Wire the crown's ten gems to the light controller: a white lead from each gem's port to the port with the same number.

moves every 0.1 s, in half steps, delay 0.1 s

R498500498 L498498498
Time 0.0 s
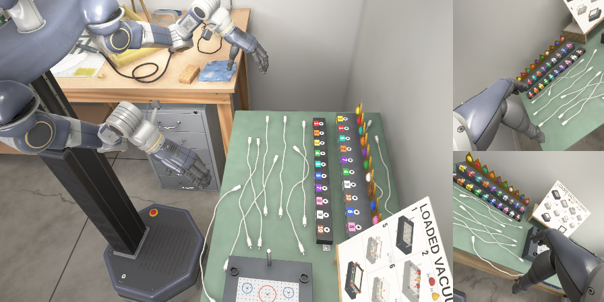C548 R454683393500600500596500472096t515488623i521606624m504606625r487607622l472604602e388684436 L499666487500600500404500527096t515512623i521394624m504394625r487393622l472396602e438664543

R498498498
R501494496502500498500
R509490492506500497500e523482512
R518484486507500495500e538466517
R525476479509500492500e552456519
R531466472510500490500e564446516
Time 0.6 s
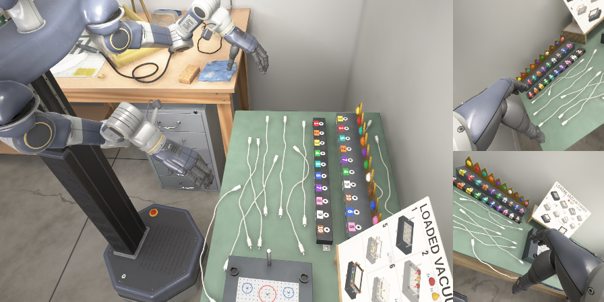C548 R457680391503600504596499472096t515488623i521606624m504606625r487607622l472604602e396678439 L499666487500600500404500528096t515512623i521394624m504394625r487393622l472396602e438664543

R536458465512500486500e574434513
R539450456511500482500e576426506
R537442446510502480500e580420495
R534436441508502478500e579414485
R531434437506502477500e571414478
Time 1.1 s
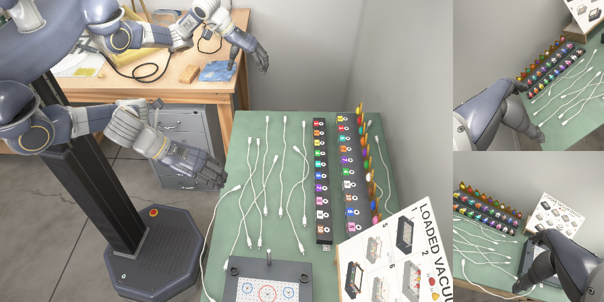C548 R468667380517597514595487471096t515488623i521606624m504606625r487607622l472604602e417657440 L500666487500600500404500528096t515512623i521394624m504394625r487393622l472396602e438664543

R526432434503502475500e563418470 L496498499
R518436435499502476500e551428470
R512444443498504480500e539436470
R506454454499504484500e528450476
R502466467498502488500e519466480
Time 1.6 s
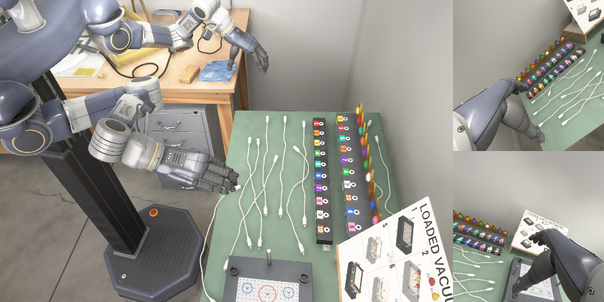C548 R475650364537592515590469469096t515488623i521606624m504606625r487607622l472604602e430638431 L499666487500600500404500528096t515512623i521394624m504394625r487393622l472396602e438664543

R499482482499500492500e510482488
R497494494
hold
hold
hold
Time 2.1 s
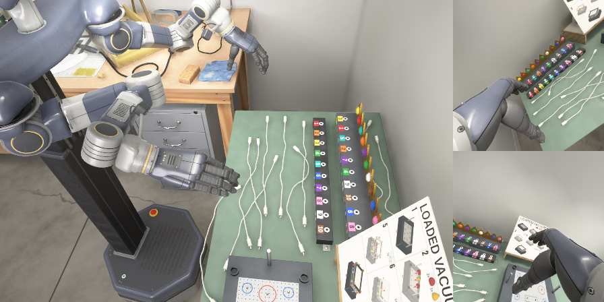C548 R476647361542590514588464469096t515488623i521606624m504606625r487607622l472604602e431636430 L499666487500600500404500528096t515512623i521394624m504394625r487393622l472396602e438664543

hold
hold
R495498497
R493498497
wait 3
R497500496e502532489
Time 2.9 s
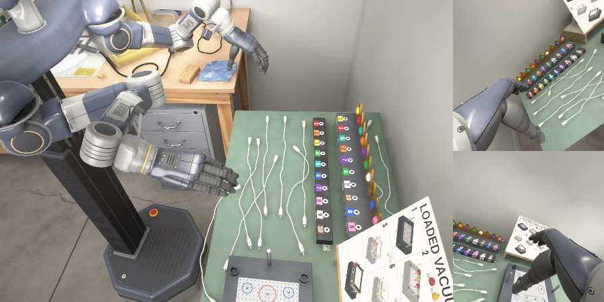C548 R475647361541590514588464469096t515488623i521606624m504606625r487607622l472604602e431636430 L499666487500600500404500528096t515512623i521394624m504394625r487393622l472396602e438664543

Re502572469
R497500496e500588457
Re495590450
Re491584443
Re487580439
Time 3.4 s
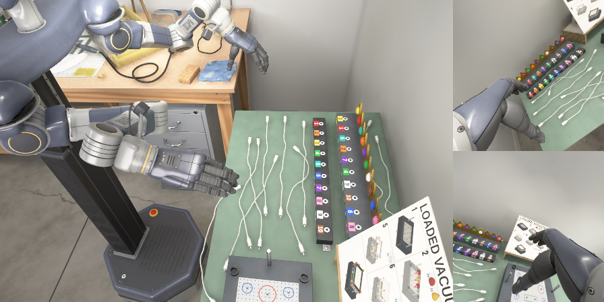C548 R476647361541590514588464469096t515488623i521606624m504606625r487607622l472604602e431657418 L499666487500600500404500528096t515512623i521394624m504394625r487393622l472396602e438664543

Re482572436
Re480564435
Re477556433
Re475550433
Re473544432
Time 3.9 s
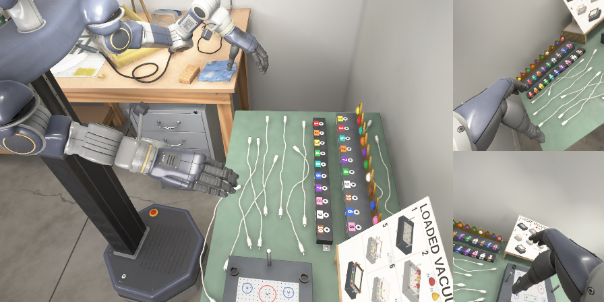C548 R475647361541590514588464469096t515488623i521606624m504606625r487607622l472604602e425674400 L499666487500600500404500528096t515512623i521394624m504394625r487393622l472396602e438664543

Re473538432
Re471532432
R498500500e469526433
Re469522435
Re474514448
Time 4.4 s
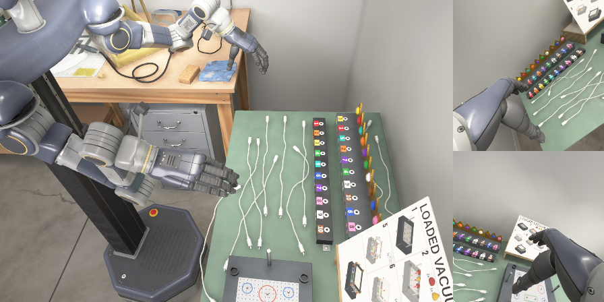C548 R476647361541590514588464469096t515488623i521606624m504606625r487607622l472604602e417682382 L499666487500600500404500528096t515512623i521394624m504394625r487393622l472396602e438664543

hold
hold
hold
hold
R496498499
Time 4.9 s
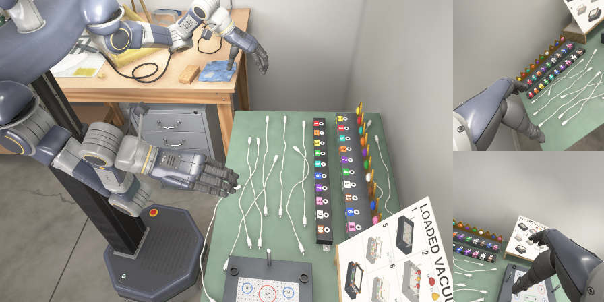C548 R476647361542590514588464469096t515488623i521606624m504606625r487607622l472604602e415683379 L499666487500600500404500528096t515512623i521394624m504394625r487393622l472396602e438664543

R497492496500500498500e500498490
R499484494499500496500e501496482
R498476490497500494500e501492473
R500468490496498491500e500490465
R500462488496496489500e496486456
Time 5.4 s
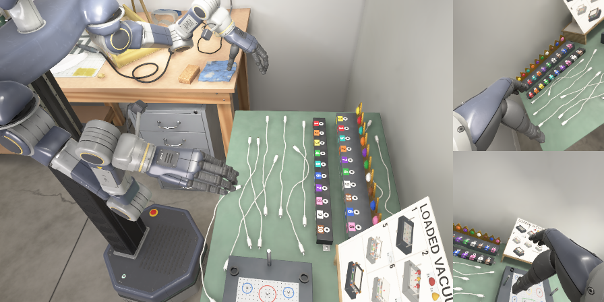C548 R476642359545588512587460470096t515488623i521606624m504606625r487607622l472604602e415681373 L499666487500600500404500528096t515512623i521394624m504394625r487393622l472396602e438664543

R497458486494496489500e494482446
R495454485492496489500e488480439
R491456485492496491500e481478432
R489462484493496493500e474476428
R487468484493496495500e465474423
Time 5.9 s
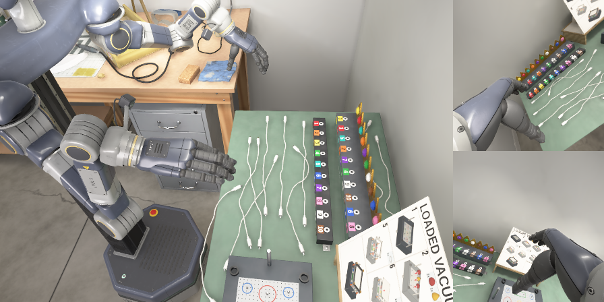C548 R476631355552585508584451477096t515488623i521606624m504606625r487607622l472604602e411676356 L499666486500600500404500528096t515512623i521394624m504394625r487393622l472396602e438664543

R484476483492496500500e455470421
R480488481493496503500e444468421
R476500478496498509500e437466424
R473514477498500513500e425464429
R470524473503502516500e417464436
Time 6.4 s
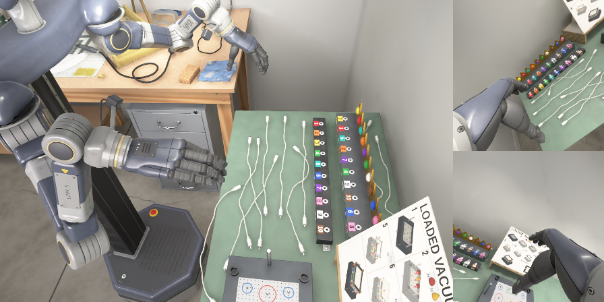C548 R470629350547588504587454481096t515488623i521606624m504606625r487607622l472604602e395666335 L499666486500600500404500528096t515512623i521394624m504394625r487393622l472396602e438664543

R464534470506504519500e412462445
R460542469508506523500e412462454
R457548467510508522500e410462464
R455548466512510522500e411464472
R451548467515512524500e417464481
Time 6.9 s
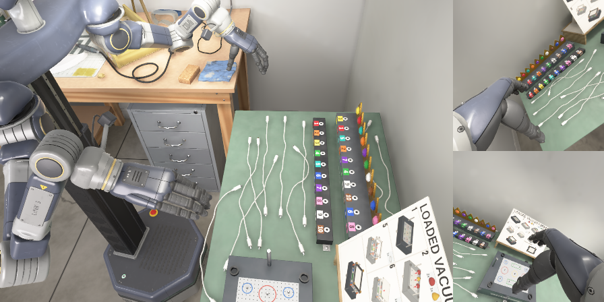C548 R459641341529595509593475473096t515488623i521606624m504606625r487607622l472604602e370656323 L499666486500600500404500528096t515512623i521394624m504394625r487393622l472396602e438664543

R450546471516514521500e425470490
R452542474516514519500e432472495
R457538478513512516500e443474499
R464530482511512514500e451478499
R469524488510510510500e466482502
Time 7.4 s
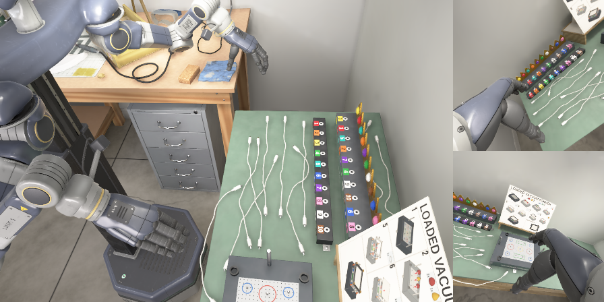C548 R447653335514597520591496459096t515488623i521606624m504606625r487607622l472604602e352649322 L499666486500600500404500528096t515512623i521394624m504394625r487393622l472396602e438664543

R478516492507506507500e476490502
R487508496e490492502
Re494492499
R498498500500500500500
hold
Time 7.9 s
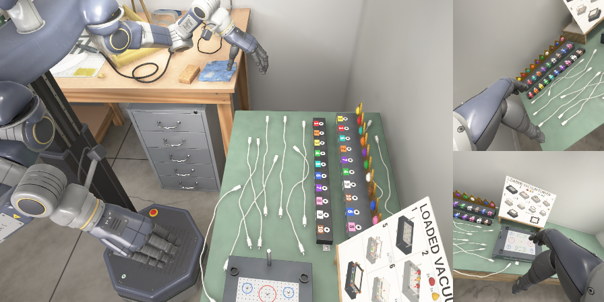C548 R444655333511597523590500456096t515488623i521606624m504606625r487607622l472604602e348647322 L499666486500600500404500528096t515512623i521394624m504394625r487393622l472396602e438664543

hold
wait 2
R499498504
hold
hold
L497496505
